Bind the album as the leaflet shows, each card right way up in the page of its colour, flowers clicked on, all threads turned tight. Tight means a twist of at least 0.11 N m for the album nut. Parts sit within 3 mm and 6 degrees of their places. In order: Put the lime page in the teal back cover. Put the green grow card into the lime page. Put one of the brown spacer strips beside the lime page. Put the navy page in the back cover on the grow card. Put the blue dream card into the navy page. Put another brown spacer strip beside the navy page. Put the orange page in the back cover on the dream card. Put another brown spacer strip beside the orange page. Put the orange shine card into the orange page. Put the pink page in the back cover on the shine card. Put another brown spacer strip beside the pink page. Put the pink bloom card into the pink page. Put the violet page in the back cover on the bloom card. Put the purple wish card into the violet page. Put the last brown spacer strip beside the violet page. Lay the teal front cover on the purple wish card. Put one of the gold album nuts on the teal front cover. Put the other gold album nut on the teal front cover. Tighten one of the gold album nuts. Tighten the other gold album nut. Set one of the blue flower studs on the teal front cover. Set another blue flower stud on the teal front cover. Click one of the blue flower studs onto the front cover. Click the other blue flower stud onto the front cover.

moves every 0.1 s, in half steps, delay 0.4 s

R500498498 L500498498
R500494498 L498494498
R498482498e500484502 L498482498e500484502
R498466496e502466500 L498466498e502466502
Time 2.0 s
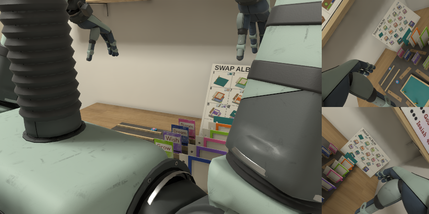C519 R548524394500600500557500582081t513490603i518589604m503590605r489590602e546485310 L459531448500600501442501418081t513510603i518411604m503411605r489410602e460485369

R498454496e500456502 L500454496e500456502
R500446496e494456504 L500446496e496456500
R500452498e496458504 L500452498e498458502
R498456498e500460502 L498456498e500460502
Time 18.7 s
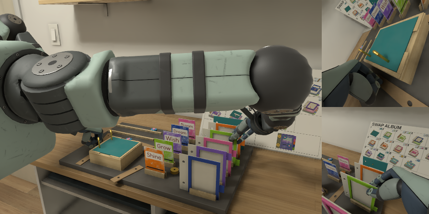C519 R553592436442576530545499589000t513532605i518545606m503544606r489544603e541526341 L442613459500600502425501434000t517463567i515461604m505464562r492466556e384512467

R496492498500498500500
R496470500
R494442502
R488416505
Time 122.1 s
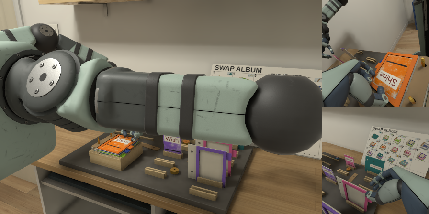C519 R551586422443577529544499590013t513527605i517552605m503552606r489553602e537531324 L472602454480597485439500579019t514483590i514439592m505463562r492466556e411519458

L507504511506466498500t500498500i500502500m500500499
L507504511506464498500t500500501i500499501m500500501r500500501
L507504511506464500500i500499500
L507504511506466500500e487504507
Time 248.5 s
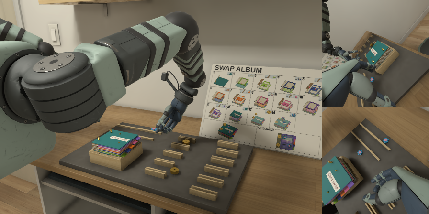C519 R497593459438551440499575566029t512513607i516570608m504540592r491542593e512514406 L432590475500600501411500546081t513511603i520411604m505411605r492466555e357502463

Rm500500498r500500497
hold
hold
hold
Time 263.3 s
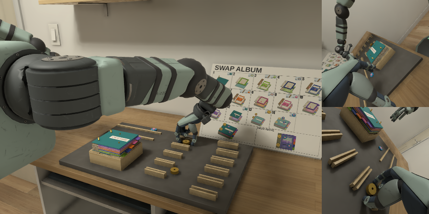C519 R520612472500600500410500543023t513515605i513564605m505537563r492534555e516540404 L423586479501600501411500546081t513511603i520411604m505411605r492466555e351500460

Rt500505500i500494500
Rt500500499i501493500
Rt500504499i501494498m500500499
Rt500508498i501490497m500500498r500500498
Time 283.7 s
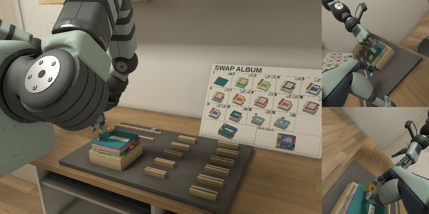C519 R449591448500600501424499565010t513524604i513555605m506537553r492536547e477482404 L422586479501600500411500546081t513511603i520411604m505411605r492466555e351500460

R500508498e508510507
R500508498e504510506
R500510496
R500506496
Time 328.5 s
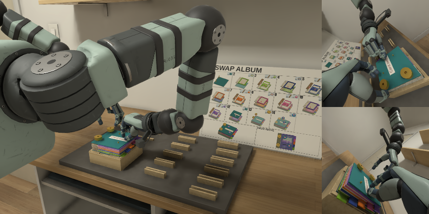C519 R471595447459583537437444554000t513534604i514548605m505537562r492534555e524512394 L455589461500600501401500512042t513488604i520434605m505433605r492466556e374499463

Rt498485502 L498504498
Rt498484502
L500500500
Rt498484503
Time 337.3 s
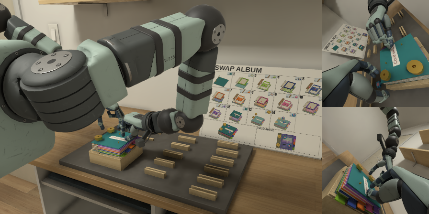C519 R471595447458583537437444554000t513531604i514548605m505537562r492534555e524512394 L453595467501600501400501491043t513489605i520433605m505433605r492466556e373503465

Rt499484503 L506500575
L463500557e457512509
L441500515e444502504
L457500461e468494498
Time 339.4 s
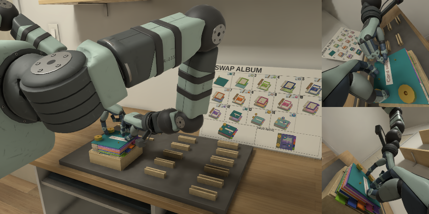C519 R471595447458583537437444554000t513532604i514548605m505537562r492534555e524512394 L460595457501600501400501491042t513488605i520433605m505433605r492466556e382502464

hold
L495500542
L486500577
L461500557
L443500510
L462498453
L496498423e510494497
Rt498484503 L537502443e544502499
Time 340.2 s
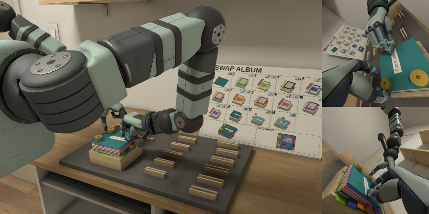C519 R471595447458583538437444554000t512532604i514548605m505537562r492534555e524512394 L458595467501600501400501491044t514490605i520433605m505433605r492466556e379503464

L557502486
L539500541
Rt498484503 L502500574
L462498555
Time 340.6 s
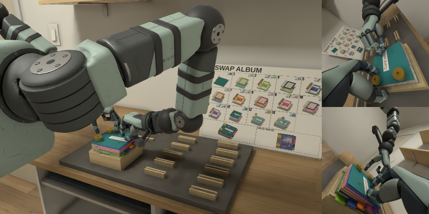C519 R471595447459583537437444554000t513531604i514548605m505537562r492534555e524512394 L453596458501600501400501491044t513488605i520432605m505431605r492466556e374501464

L441500509
L462500453
L498498424
L537500443
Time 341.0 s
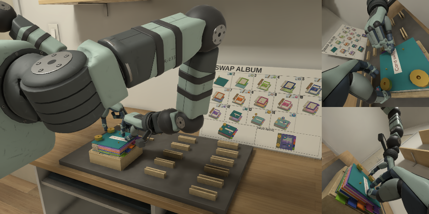C519 R471595447458583538437444554000t513532604i514548605m505537562r492534555e524512394 L458596467501600501400501491044t514490605i520433605m505433605r492466556e379503464

L557500486e554508498
L539500543e524516504
L500502574e489516507
Rt499482502 L462498555e459506507
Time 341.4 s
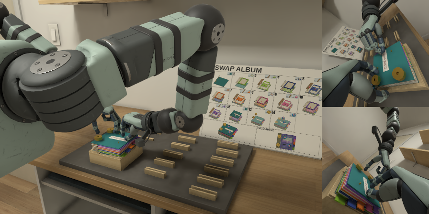C519 R471595447459583537437444554000t513532605i514548605m505537562r492534555e524512394 L453596458501600501400501491044t513488605i520432605m505431605r492466556e375501464

L441500509e448496502
L459500455e472492498
L498498424e508492497
L537500443
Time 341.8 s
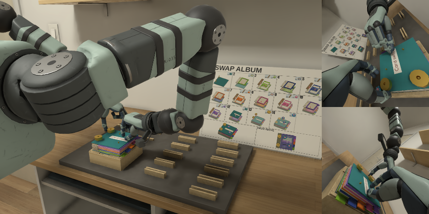C519 R471595447458583538437444554000t513533604i514548605m505537562r492534555e524512394 L458596467501600501400501491044t514490605i520433605m505433605r492466556e380503464

Rt498484503 L557500486
L539500543
L504500573500498500500
L478498544500488500500
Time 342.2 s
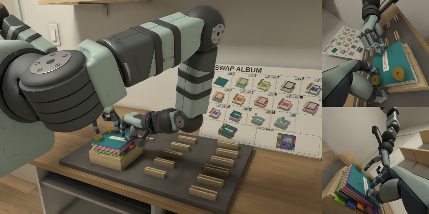C519 R471595447459583537437444554000t513531604i514548605m505537562r492534555e524512394 L453596458501600501400501491044t513488605i520432605m505432605r492466556e374502464

L470498494500478500500t498496500
L480498472500472500500
L496498478500466498500
L501500486500452500500
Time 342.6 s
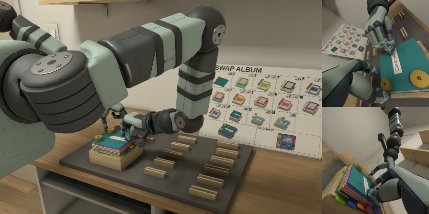C519 R471595447458583538437444554000t513532604i514548605m505537562r492534555e524512394 L459596467500600501401501489044t513490605i520433605m505433605r492466556e380503464

L500500494500444500500
L502500498500462500500e535496493
hold
hold
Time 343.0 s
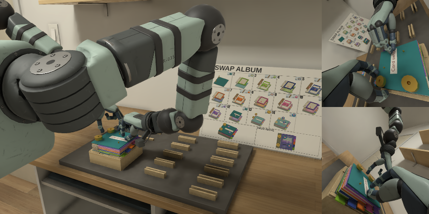C519 R471595447458583538437444554000t512532604i514548605m505537562r492534555e524512394 L455596462501600501406501465042t512488605i520433605m505433605r492466556e379501463

hold
Rt499483502
hold
hold
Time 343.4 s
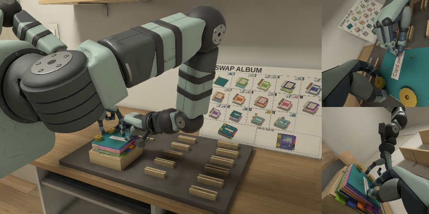C519 R471595447458583538437444554000t513532604i514548605m505537562r492534555e524512394 L456596462500600501416501445042t512488605i520433605m505433605r492466556e386499462

Rt499484503 L498498498
hold
hold
hold
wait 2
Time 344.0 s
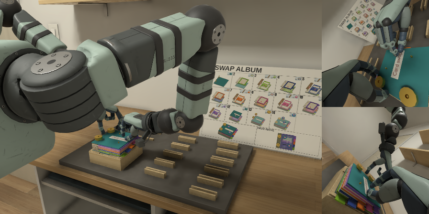C519 R471595447458583538437444554000t513531604i514548605m505537562r492534555e524512394 L456596462500600501416501445042t512488605i520433605m505433605r492466556e386499462

hold
L500500498t500499500i500501500m500501500
Lt500495500i500505500m500505500
hold
Lt500495500i500505500m500505500
Lt500495500i500504500m500505500
Rt500485503 Lt500496500i500504500m500505500
Lt500495500i500504500m500505500
Lt500495500i500504500m500505500
Lt500495500i500504500m500505500
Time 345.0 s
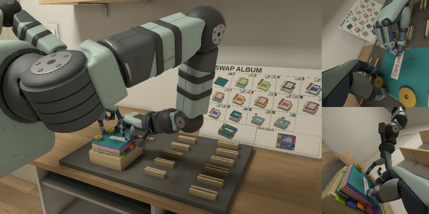C519 R471595447458583538437444554000t513532604i514548605m505537562r492534555e524512394 L456596462500600501416501445032t513483605i520438605m505438605r492466556e386499462

Lt500500499i500504500m500501500
Rt499484503 Li500504501m500499500
Lt500494499i500501500m500503499
Lt501485497i499504499m500507498r500500498
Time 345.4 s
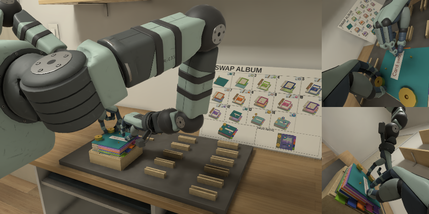C519 R471595447458583538437444554000t513532604i514548605m505537562r492534555e524512394 L456596462500600501416501445022t513478605i520443605m505444605r492466556e386499462

Lt502482496i499506498m500509497
Li499506498r500500497
Li499507497
Rt499484502 Lr500500498
L500498498500504500500m499509497r500500498
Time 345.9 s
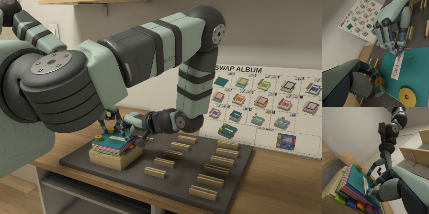C519 R471595447458583538437444554000t513532604i514548605m505537562r492534555e524512394 L456596462500600501416501445018t512476604i520445606m505445605r492466555e386499462

L500498498500520500500
L500498500500540500500r500500498
L500498500500550500500
L500500500500550500500t500484495r500500498
L500500498500550500500
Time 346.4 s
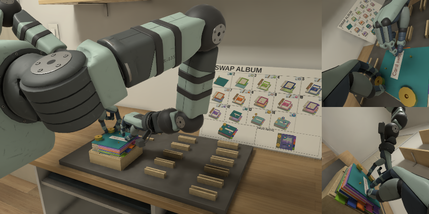C519 R471595447458583537437444554000t513532604i514548605m505537562r492534555e524512394 L456596462500600501416501446017t512475605i520445605m505446605r492466552e386499462

L498500498500552500500
L500500498500552500500t498485495m501507497r500499499
L500500498500550500500
L500498498500550500500
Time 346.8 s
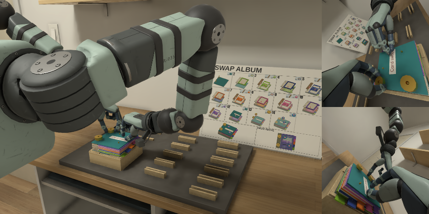C519 R471595447459583537437444554000t513531604i514548605m505537562r492534555e524512394 L456596462500600501403500477017t515475605i520445605m504447605r492466550e379501464

L498500498500552500500t497484495r500499499
L498500498500552500500t497481493i499508498m500508496e518510501
L498500496500550500500t497479493i499510498m500509496
L498500496500550500500t497479492i499510497m500510496r500499499
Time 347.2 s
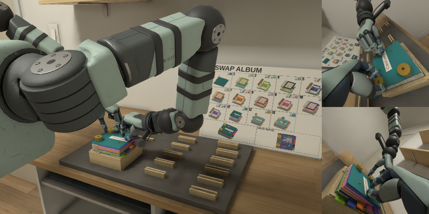C519 R471595447459583537437444554000t513532604i514548605m505537562r492534555e524512394 L456596462500600501401500516017t515475605i520445605m505447605r492465548e377502464

L498500496500552500500
L498500496500552502500
Rt498484503 L498500496500548502500
L498500496500536500500
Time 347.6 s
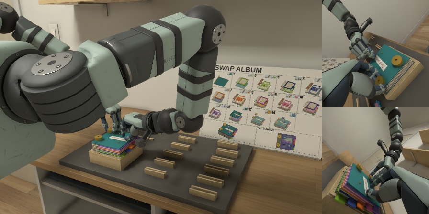C519 R471595447458583537437444554000t513532604i514548605m505537562r492534555e524512394 L456596462500600501415500552016t515475605i520445605m505447605r492464547e381504464

L498500496500524500500
L498500498500518500500t495479492
L500500498500516500500
L500500500502516500500
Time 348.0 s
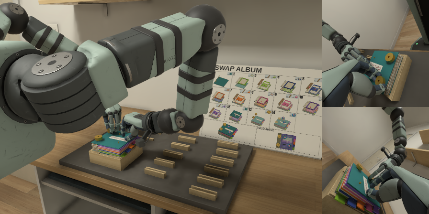C519 R471595447458583537437444554000t513532604i514548605m505537562r492534555e524512394 L456596462500600501440500580016t516475605i520446605m505447605r492463546e390504463

L500500498502520500500
L500500498500532502500
L500500498500542502500
Rt498485502 L500500498500536500500t494479492i499507498
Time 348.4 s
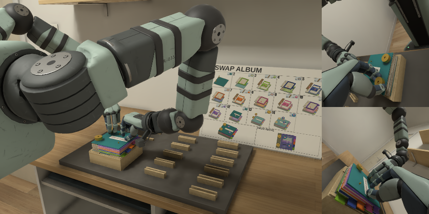C519 R471595447458583537437444554000t513532604i514548605m505537562r492534555e524512394 L456596462501600500453500588015t515475605i520447604m505447605r492463546e394505462

L500500498500524500500
L500500498500518500500
L500500498500518500500
L500500498500518500500
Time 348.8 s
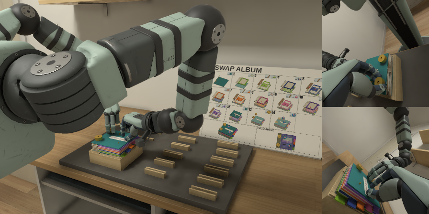C519 R471595447458583537437444554000t513532604i514548605m505537562r492534555e524512394 L456595462500600501474499597015t515475605i520447604m505447605r492463546e400505460

L502500498500516500500
L502500498500510500500t493479492
hold
hold
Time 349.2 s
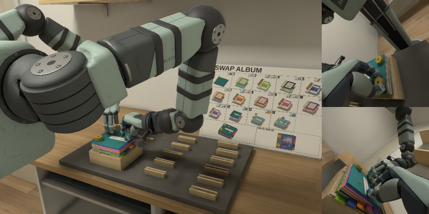C519 R471595447459583537437444554000t513532604i514548605m505537562r492534555e524512394 L456595462500600501490499600015t515475605i520448604m505447605r492463546e405506458

R500512498 L500500498
hold
hold
Lt492479491i499506498
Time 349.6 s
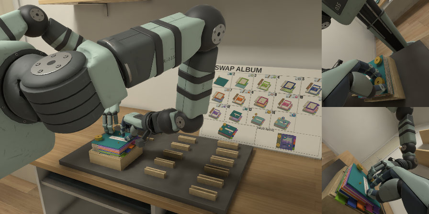C519 R471595447458583537437444554000t513532604i514548605m505537562r492534555e524512394 L456595462500600500498500600015t515475605i520447604m505447605r492463546e407507457

Lt494487496i499504499m500507497
Rt497484502 Lt499498500i500501500m500501500
Lt501500500i500499500m500499500
Rt497484503 L500500500t500500499
Lt499500500i500499500m500499500
Lt499500500i500499500m500499500
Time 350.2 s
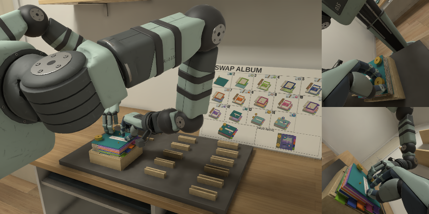C519 R471595447458583537437444554000t513532604i514548605m505537562r492534555e524512394 L456595462500600500498500600017t515476605i520447605m505446606r492463546e407507457

Lt499503500i500496500m500496500
Lt498507499i500492500m500492499r500502503
Lt497507499m500494499r500501504
Lt498504500r500501504
Lt499501500m500499500r500501505
Lr500501504
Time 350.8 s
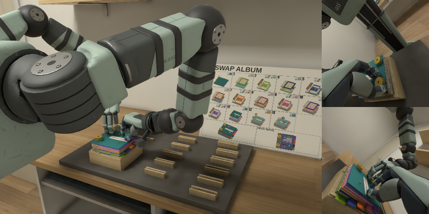C519 R471595447458583537437444554000t513532604i514548605m505537562r492534555e524512394 L456595462500600501498499600022t515479605i520445605m505444606r492463546e407507457

Lt500499500r500501504
hold
Rt497484502
hold
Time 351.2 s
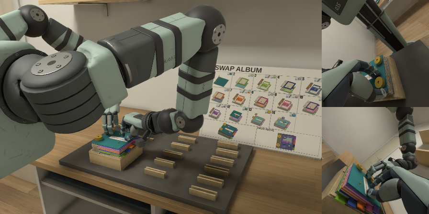C519 R471595447458583537437444554000t513532604i514548605m505537562r492534555e524512394 L456595462500600501498499600034t513485604i520438605m505438605r492465551e407507457

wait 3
L498498500
hold
hold
R504490500498500496500 L498480502500496500500t499501500i500498500m500498500
R510472505499500492500t497484503 L498464504500490500500t499504500i500496500m500495500
R519468514497500482500 L495470512500480500500m500496500
R529476520496500474500t501504500 L493484515500470500500
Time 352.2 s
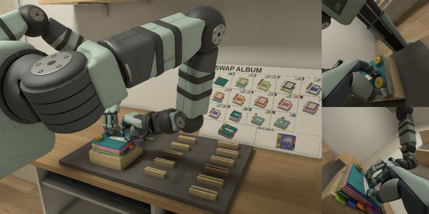C519 R471595447458583537437444554000t513532604i514548605m505537562r492534555e524512394 L456595462500600501498499600033t513484604i520438605m505438605r492466555e407506457

R534480527494500469500t502512498 L492490521500466498500
R534482529494500469500t502513498 L492492523500464500500
R530484522496500476500 L492492521500464500500
R523488514497500482500 L494490520500466500500
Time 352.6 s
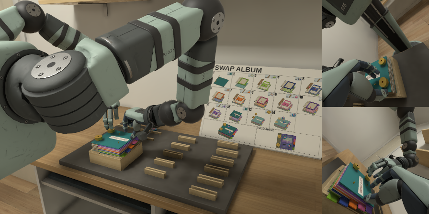C519 R474591449464586536433449555013t510517607i514548605m505537562r492534556e521504393 L456590464500600500490500599039t512486604i520435605m505434605r492466555e403503457

R511494507 L495492516500472500500
R502498500500500496500 L495494512500480500500
L498496506500488500500
hold
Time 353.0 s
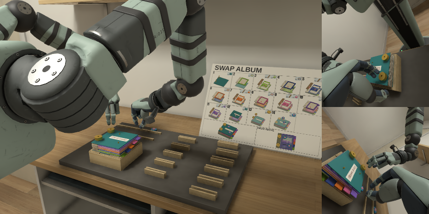C519 R482587454483593533424467556001t512529605i514548605m505537562r492534556e514493393 L454589469500600501463499593041t512487604i520434605m505433605r492466555e395503461

L498500498
hold
hold
hold
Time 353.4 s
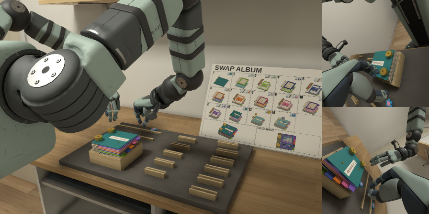C519 R484586455488594532423471557000t512531605i514548605m505537562r492534556e512491393 L454587472500600500449500586041t512487604i520434605m505433605r492466555e391502462

Rt500499500i499502501
Rt500491502i499512502
Rt500476502i499526502
Rt501469500i499531499
Rt501469497i500528496
Rt500479496
Ri501510497
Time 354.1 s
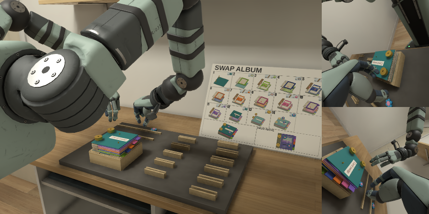C519 R484586455488594532423471557008t512526606i513555607m505537562r492534556e512491393 L454587472500600500449500586041t512487604i520434605m505433605r492466555e391502462

Ri500506498
hold
Rt500499500
hold
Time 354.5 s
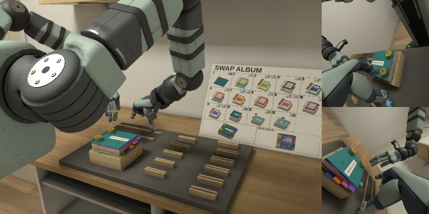C519 R484586455488594532423471557055t513493604i513584605m505537562r492534556e512491393 L454587472500600500449500586041t512487604i520434605m505433605r492466555e391502462

Ri500503499
Li499499501
Lt500503500i499497501m500503499
Lt500509501i497490502m499516491
Lt500516500i495483500m499527475
Lt500519499i494482498m500525467
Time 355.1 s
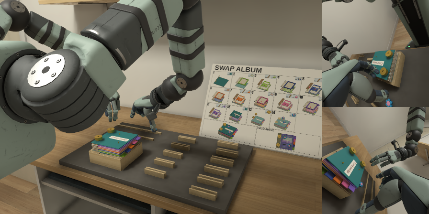C519 R484586455488594532423471557060t512489603i513587605m505537562r492534556e512491393 L454587472500600500449500586041t512487604i520434605m505433605r492466555e391502462

Lt500515498m501513469
Lm501504484
Li499498499m500502494
Lm500500496
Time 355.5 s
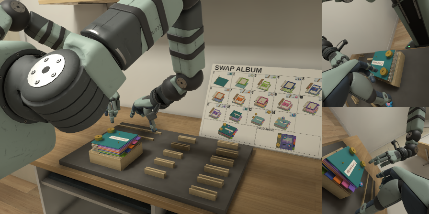C519 R484586455488594532423471557061t513489603i513588604m505537562r492534556e512491393 L454587472500600500449500586049t512499605i516419606m504456588r492466555e391502462

hold
Lm500499498
hold
hold
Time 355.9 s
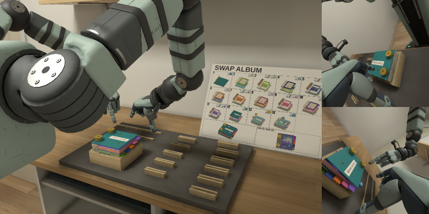C519 R484586455488594532423471557061t512489603i513588604m505537562r492534556e512491393 L454587472500600500449500586060t512511603i513412604m505464565r492466555e391502462

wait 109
R500506520498500496500t500506502i500498501 Lt501498501i500502501
R503516542499500492500t500509500i500495501 L500500500500498500500t501495501i500506500
R504524552499500490500t500511496i500492499 L504508504500492500500t501492501i500509496
R504526556497500490500t500512490i500490494 L510518507500484500500t500490497i500510491
R505528561497500490500t500511487i500490489 L513524509500478498500t500490494i500509488
